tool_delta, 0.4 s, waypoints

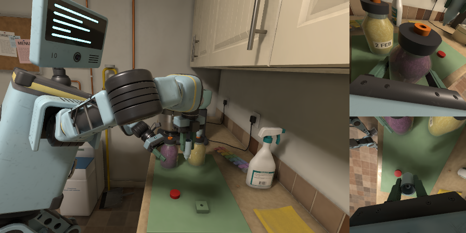R 66 292 624, 0 100 0, 87 0 48, 31. L -3 411 777, 77 42 -48, -53 0 -85, 86. Base. Camera 478, 2 27 96, 100 -6 0

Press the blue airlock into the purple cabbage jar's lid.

R614511456500501474469 L501500500500500500490 B500500500
